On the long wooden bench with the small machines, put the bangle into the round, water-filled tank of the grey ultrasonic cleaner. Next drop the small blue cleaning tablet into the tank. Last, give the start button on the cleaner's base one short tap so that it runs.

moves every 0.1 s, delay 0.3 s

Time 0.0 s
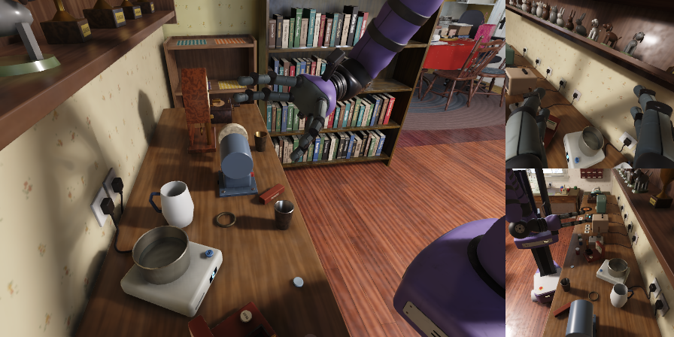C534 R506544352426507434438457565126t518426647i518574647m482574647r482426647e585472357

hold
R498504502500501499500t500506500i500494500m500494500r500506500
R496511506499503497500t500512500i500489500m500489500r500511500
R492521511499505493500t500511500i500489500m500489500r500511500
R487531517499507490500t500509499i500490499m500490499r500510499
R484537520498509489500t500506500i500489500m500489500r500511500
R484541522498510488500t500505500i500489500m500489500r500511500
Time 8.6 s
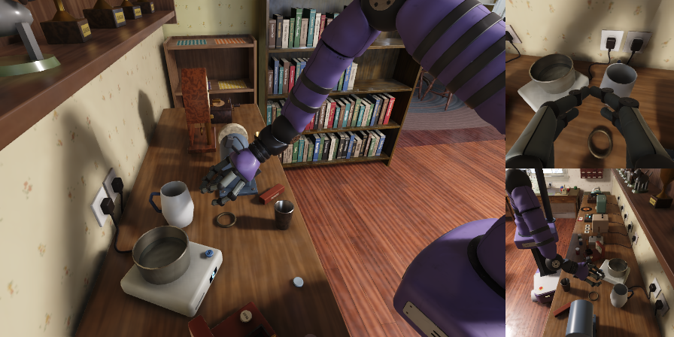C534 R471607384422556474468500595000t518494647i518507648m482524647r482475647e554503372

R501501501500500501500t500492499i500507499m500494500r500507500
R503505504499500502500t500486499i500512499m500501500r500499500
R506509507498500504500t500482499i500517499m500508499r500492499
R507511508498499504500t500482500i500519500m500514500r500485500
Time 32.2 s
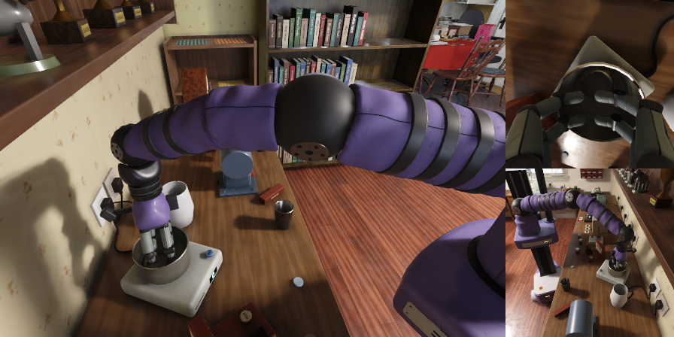C534 R448620346505598484468517593013t518485630i518515631m482514631r482486631e516531322

R513466499503505508500t500498500i500503500m500503500r500497500
R528479498503505505500t500492500i500508500m500508500r500492500e520452475
R543496497503506502500t500489501i500511500m500511500r500489500e519460475
R549506496503506500500t500492500
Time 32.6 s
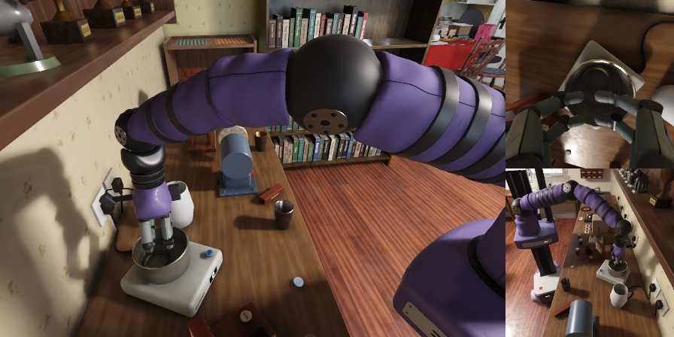C534 R450610346497599486471513595013t518485630i518515631m482514631r482486631e519521319

R550509497503506499500t500496500
R550511497503506498500
R549511496503506498500
R549510496502506499500
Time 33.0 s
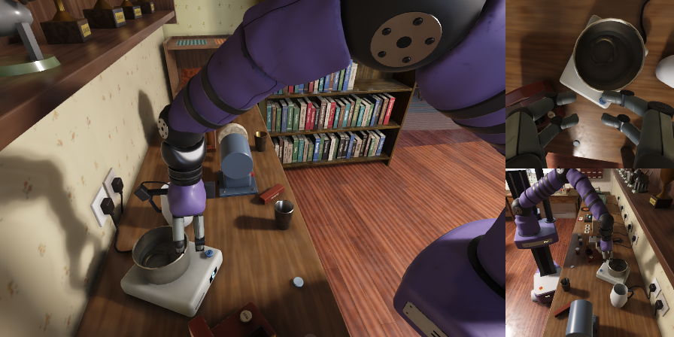C534 R471609344492599491480507598034t518475631i518525631m482525631r482475631e529499308

R549511496502506499500
R548514497502506498500e510489496
R546518496502505497500
R543524497502505497500
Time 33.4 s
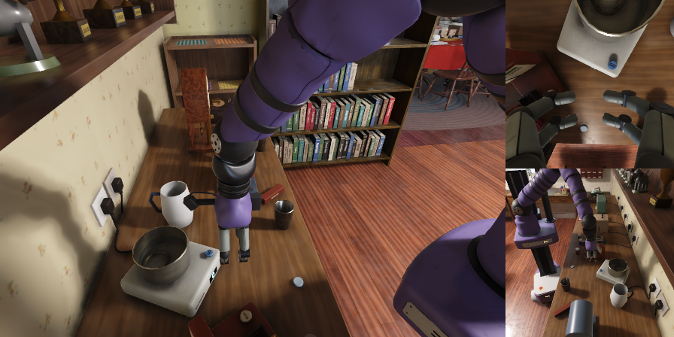C534 R490613343493600495488504599035t518474631i518526631m482526631r482474631e535492306

R539528498502505498500
R531532498501505497500
R524533498500504497500
R516527499500502497500
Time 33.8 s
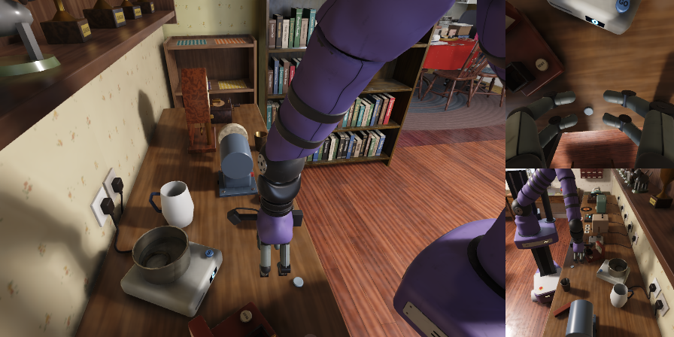C534 R511624342496600499498500600035t518474631i518526631m482526631r482474631e537489309

R509518500500501498500
R504509499
hold
hold
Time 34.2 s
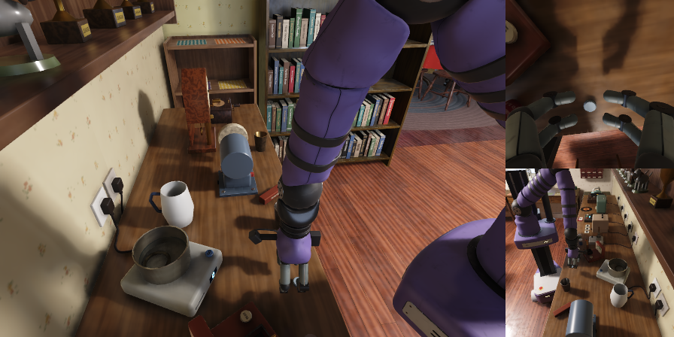C534 R519635341500600500502500600035t518474631i518526631m482526631r482474631e533494315

hold
R500506500
R500512500
R500513500
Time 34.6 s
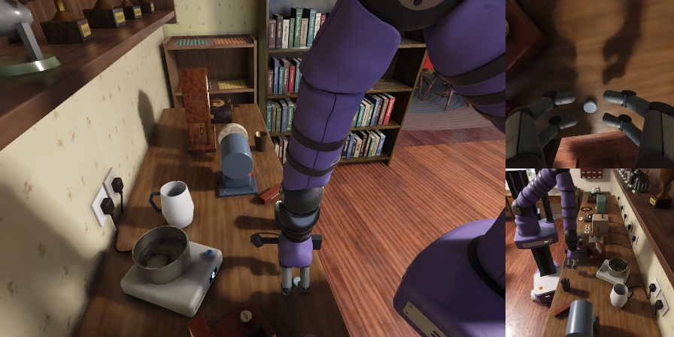C534 R520637341500600500502500600035t518474631i518526631m482526631r482474631e532495317

R500511500
R500510500
R500508500
R500504500
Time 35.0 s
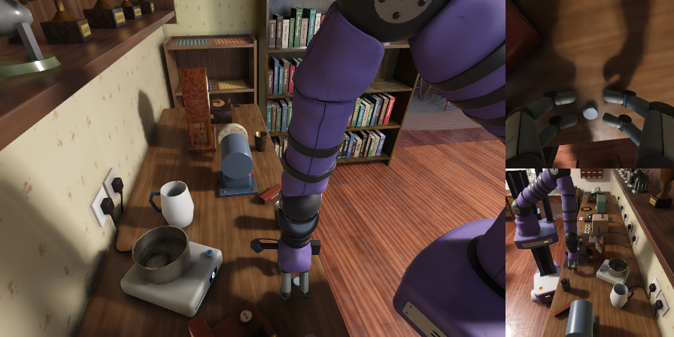C534 R520642341500600500502500600035t518474631i518526631m482526631r482474631e530498321

hold
hold
Rt500506500i500495500m500495500r500505500
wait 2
Rt500502500i500496500m500495500r500505500
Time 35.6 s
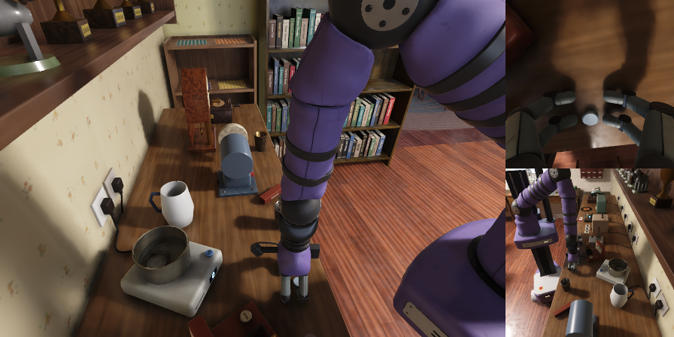C534 R520644341500600500502500600035t518474631i518526630m482525630r482474630e529500324

Ri500496500r500505500
Rt500502500i500496500m500496500
Rt500503500i500496500m500501500r500499500
Rt500503500i500496500
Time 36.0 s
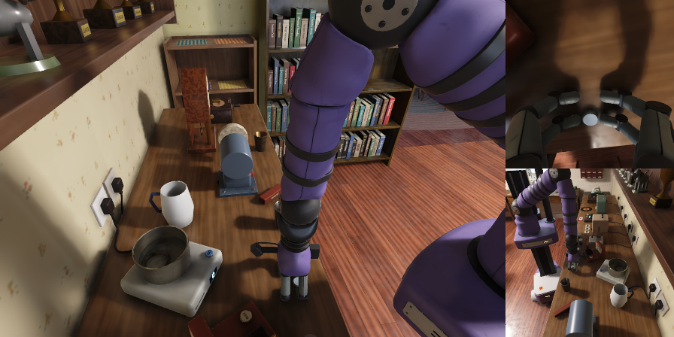C534 R520644341500600500502500600024t518480630i518521630m482520630r482479630e529501324

Rt500503500i500496500
Rt500503501i500496501
Rt500503501i500496501
Rt500503501i500496501
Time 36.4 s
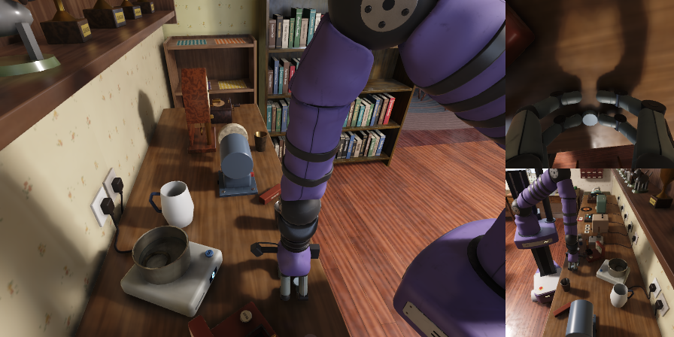C534 R520644341500600500502500600017t518483630i518516630m482520630r482480630e529501324

Rt500503500i500495500
Rt500503500i500495500
Ri500495500
Rt500502500i500496500
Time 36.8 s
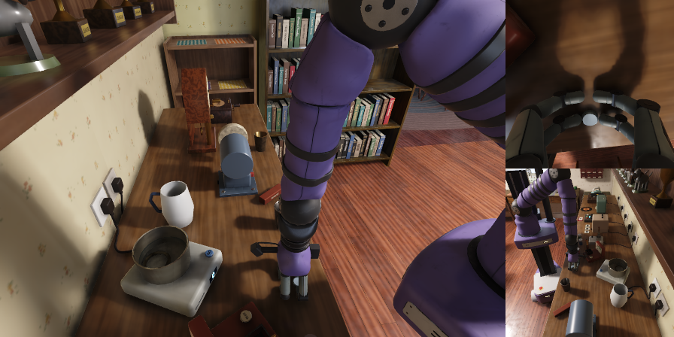C534 R520644341500600500502500600008t518487631i518511630m482520630r482480630e529500324

Rt500502500
Rt500503500
hold
Rt500503500
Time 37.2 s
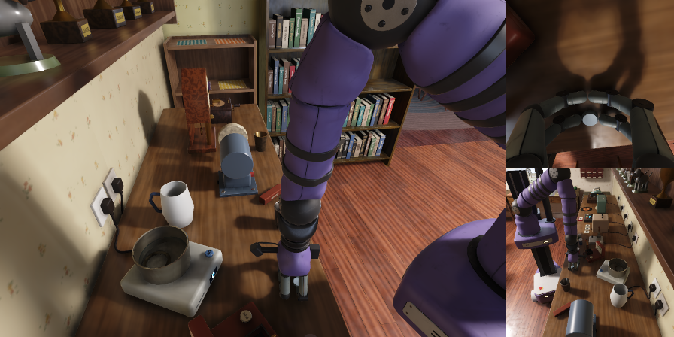C534 R520644341500600500502500600000t518490630i518506630m482520630r482480630e529500324

hold
Rt500503500
Rt500503500
hold
Rt500499500
Rt500501499i500496498m500496499r500504499
Rt500502498i500494497m500495498r500505498
Rr500505498
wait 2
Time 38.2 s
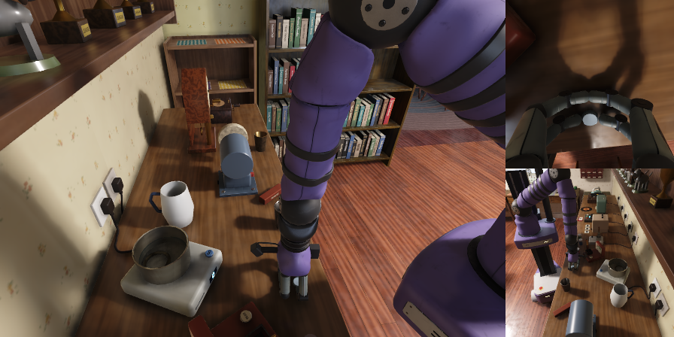C534 R520644341500600500502500600000t518492630i518505630m482520630r482480630e529500324

hold
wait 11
R500497500e500498494
R500493500e501495490
R500490500e503493488
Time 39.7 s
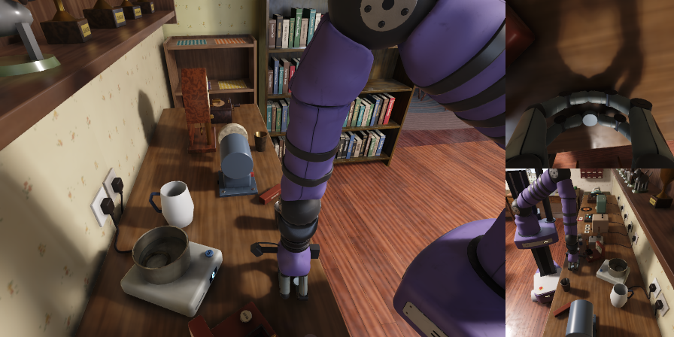C534 R520644341500600500502500600000t518493630i518505630m482519630r482481630e529501324

R501488500e504492488
R501484500e506489486
R500481500e508487484
R500480500e509487483
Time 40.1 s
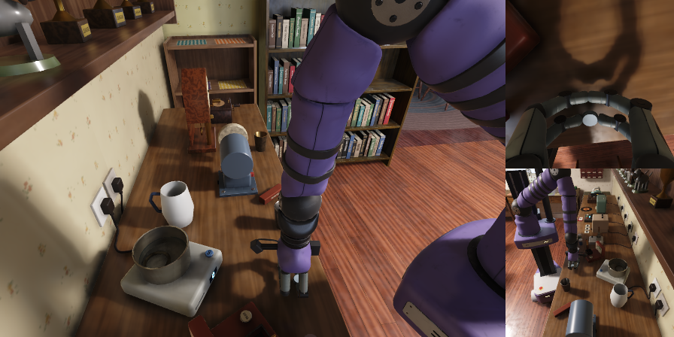C534 R520641341500600500502500600000t518492630i518504630m482519630r482481630e530499321

R500481500e509488484
R500485500t500501500i500498499m500499500r500501500
R500490500
R500494500t500500499
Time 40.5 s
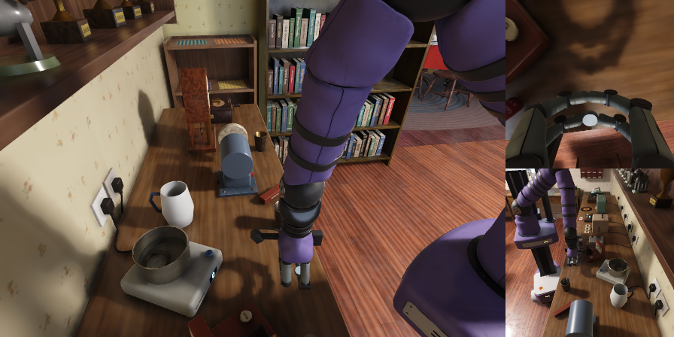C534 R520632341500600500502500600000t518492630i518504630m482519630r482481630e534492313

Rm500498499r500502499
hold
hold
hold
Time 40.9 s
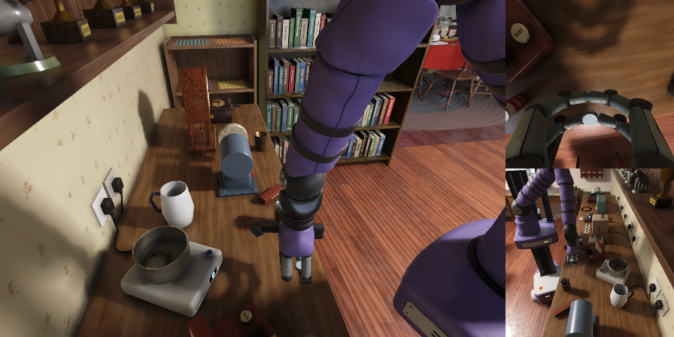C534 R520629341500600500502500600000t518492630i518505630m482519630r482481630e536490311

Rt500502499
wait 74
R494495500500500503500
R487489501500499505500
R478481502500498508500
R470475502500498511500
R466471503500497513500
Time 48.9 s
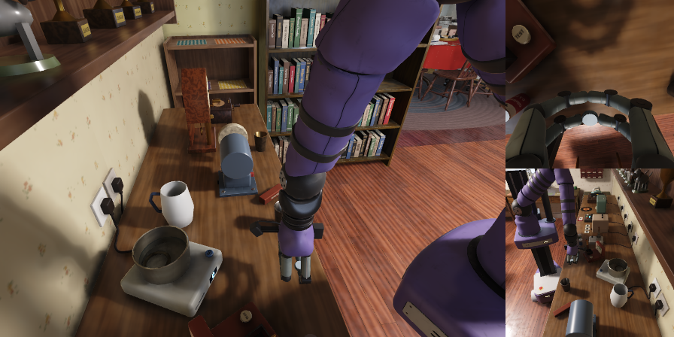C534 R518628341498600500502500600000t518492630i518505630m482519630r482481630e536489311

R463470503499497515500
R460472503499497515500
R458476503499497516500e511492519
R455481503499497516500e506498523
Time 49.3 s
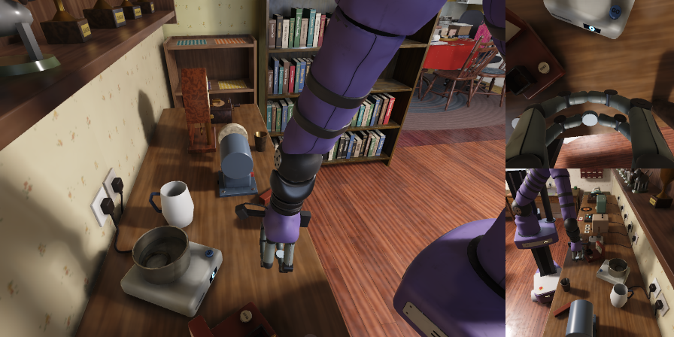C534 R504616342480598499497500600000t518492630i518505630m482519630r482481630e546480317

R454485504499497517500e501503524
R453491504498497517500e492510515
R452495504498497517500
R451497504498497518500
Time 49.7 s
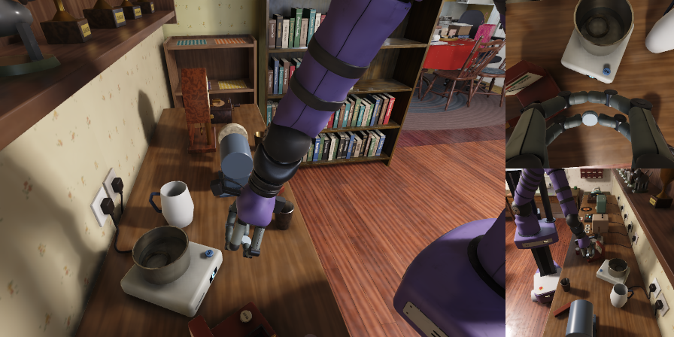C534 R487607343461592497493500600000t518492630i518505630m482519630r482481630e549479323

R452498504498497518500
R454501504498497517500
R457504504498498515500
R468509503499499512500
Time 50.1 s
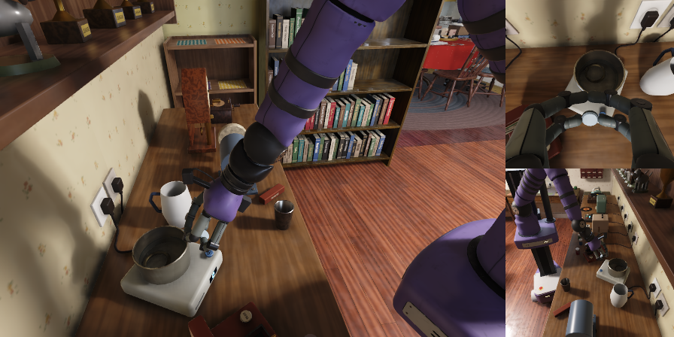C534 R465604345439579492489501599000t518492630i518505630m482519630r482481630e543485327

R479515502499499509500
R488517501499499506500
R494516500500500503500
R498509499
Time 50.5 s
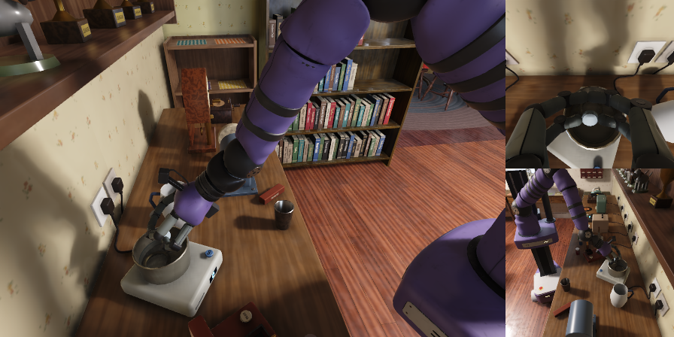C534 R446605347424564488485500599000t518492630i518505630m482519630r482481630e533496329

R500503499500500501500
hold
hold
hold
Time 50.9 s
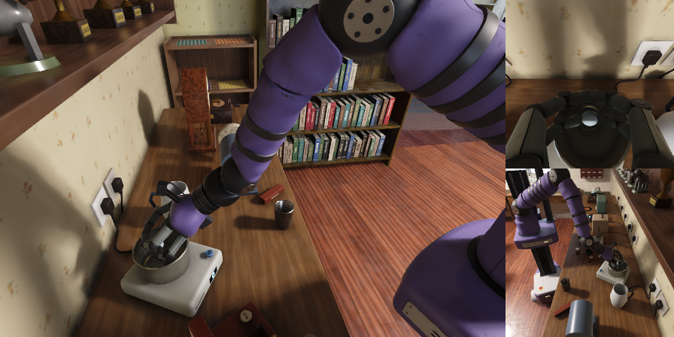C534 R442612347420559488485500599000t518492630i518505630m482519630r482481630e528504329

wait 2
Rt500498500i500502500m500499500r500501500
Rt500491501i500511500m500502500r500498500
Rt500486502i500517501m500504501r500496501
Rt500487501i500516500m500504500r500496500
Rt500493500
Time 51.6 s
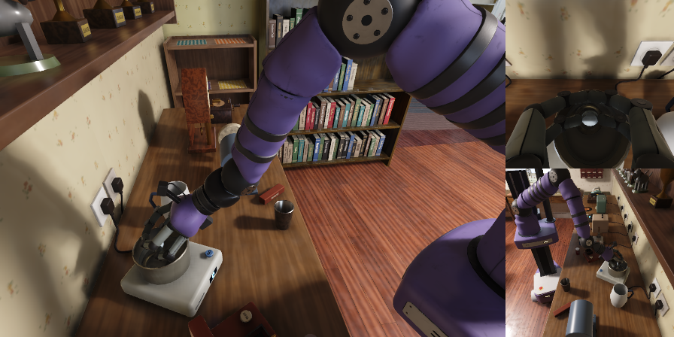C534 R442611347420559488485500599000t518490630i518506630m482519630r482481630e528504329

Ri500505500
Rm500501500
hold
hold
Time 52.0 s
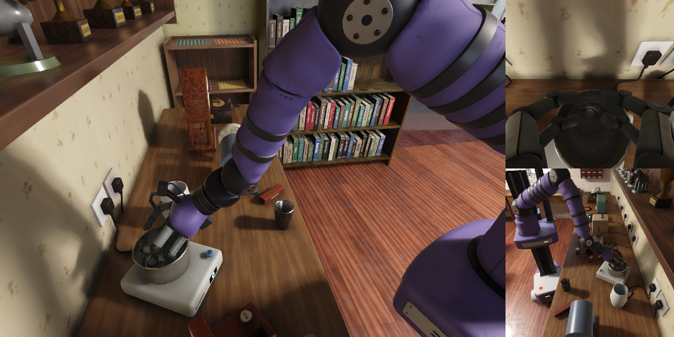C534 R442611347420559488485500599029t518477631i518522630m482523630r482477630e528504329

hold
hold
R505494501t500506499i500495500m500495500r500505500
R512489502
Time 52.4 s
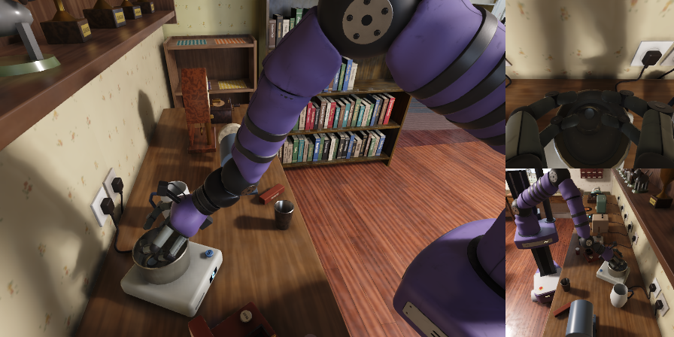C534 R442611347420559488485500599031t518476631i518523631m482524630r482477630e528504329

R522489505t500505500i500495500
R530493506500499500500i500495500m500495500r500505500
R534496507500498501500t500502500i500495500m500495500r500505500
R534499507t500502500i500495500r500505500
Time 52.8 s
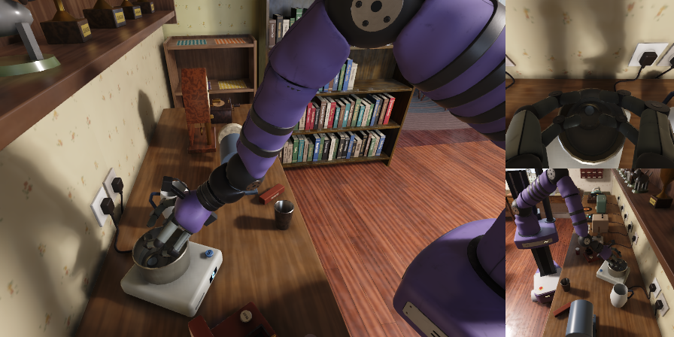C534 R446608347420558487485500599022t518481630i518520631m482520630r482480630e530501329

R533505506499498500500t500503500i500495500m500495500r500505500
R530510506t500504500i500495500m500495500r500505500
R519521504500499501500t500504500i500495500r500505500
R507530501t500504500i500495500m500495500r500505500
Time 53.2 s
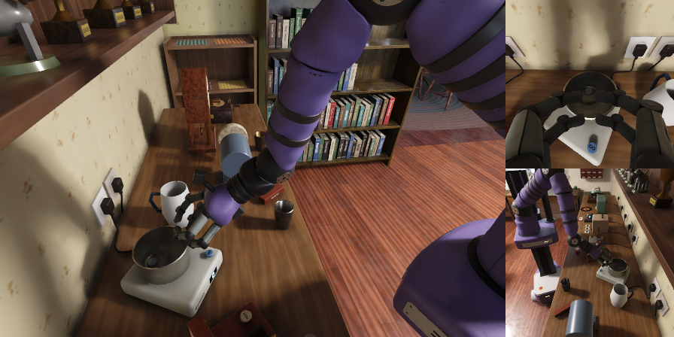C534 R461607350420558486483500598014t518484631i518514631m482515630r482486630e534496332

R500530500t500504500i500495500m500495500r500505500
R499523500t500504500i500495500m500495500r500505500
R500517500t500504500m500495500
R500515500t500505500
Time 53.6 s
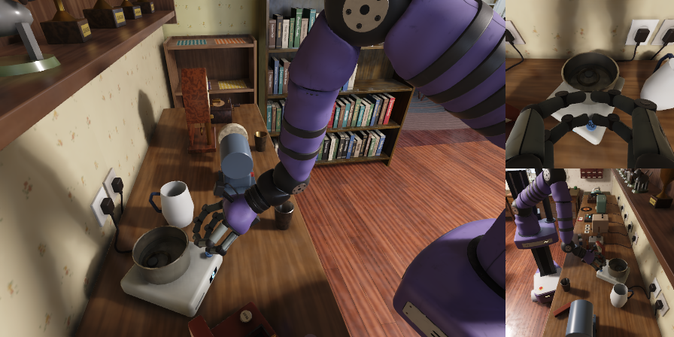C534 R468618352419557485481500598003t518489631i518508631m482509630r482492630e531502336

R500513500t500501499i500498499m500498499r500502499
R500511500t500502498i500495497m500496497r500505497
Rt500502498m500496498
R501505500r500505498
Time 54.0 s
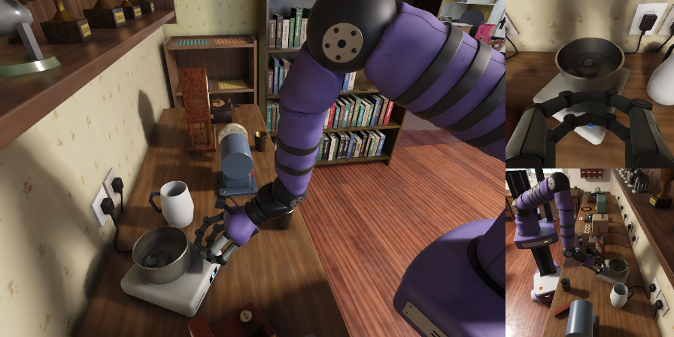C534 R467626352419557485481500598000t518493632i518506631m482506631r482493631e527511338

R501498500i500496498
R501490500
R501483500
R500480500m500496498r500504498
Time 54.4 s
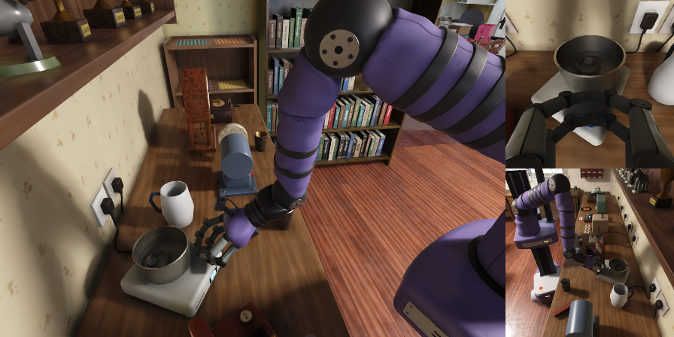C534 R467626352419557485481500598000t518492631i518505631m482506630r482494630e527511338

R500487500
R500495500
Rt500502499i500497498m500497498
hold
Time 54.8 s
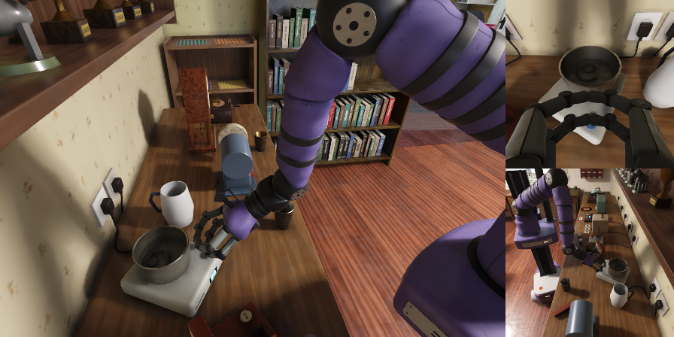C534 R468619352419557485481500598000t518492631i518505631m482506631r482494631e529505337

R500498500t500501499r500503498
R502493500t500494502i500505502m500505502r500495502
R506485501t500482506i500522507m500521507r500479507
R513475503t500475507i500531508m500531508r500468508
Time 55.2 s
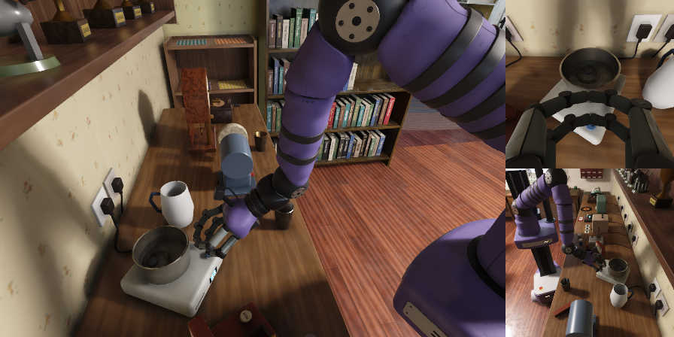C534 R468619352419557485481500598000t518492631i518505631m482507631r482494631e530504337

R519467503t500476505i500528505m500527505r500472505
R525464504i500517502
R529465506m500506500r500494500
R531469507
